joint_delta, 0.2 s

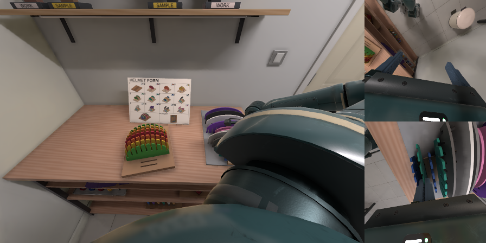R joints 59 121 -97 122 -95 53 -40, 163 -519 105, -1 0 -100, 67 -74 0, 3. L joints 169 73 -126 119 -51 115 -131, 271 330 458, 1 0 -100, 0 100 0, 110. Torso joints 468. Base. Head -45 41. Camera 89 -60 585, 54 -54 -65, -71 -71 0

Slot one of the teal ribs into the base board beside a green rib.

R500520538515524532492497
